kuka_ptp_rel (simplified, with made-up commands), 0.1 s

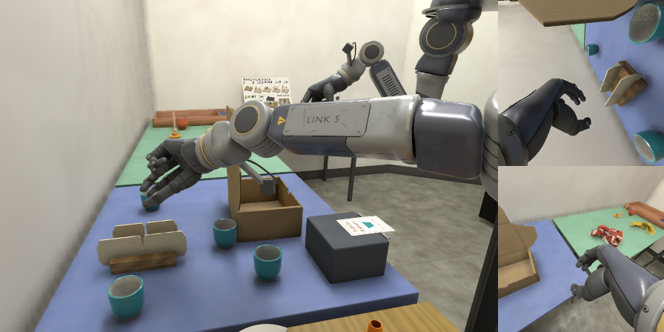R joints 31 10 -13 137 19 -102 29, 404 -218 226, 21 42 -88, 90 -43 1, 36, tips 15 21 124, 24 72 126, 6 73 125, -10 40 66, -22 39 60. L joints 57 65 -94 81 33 -23 -29, 673 283 158, 71 41 -57, -51 86 -2, 35, tips 15 -22 124, 24 -72 125, 6 -72 125, -10 -40 66, -21 -39 60. Torso joints 579. Base. Camera 398 721 374, 21 -93 -32, -98 -21 -1

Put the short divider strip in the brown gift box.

R: PTP_REL {A1 -0.02, A2 0.28, A3 0.01, A4 0.02, A5 0.07, A6 -0.26, A7 0.14}
L: PTP_REL {A1 -0.57, A2 0.49, A3 -0.43, A4 -0.20, A5 0.97, A6 -1.21, A7 -0.83}
L: GRIP(35.9)
SET_torso({t1 -0.9})
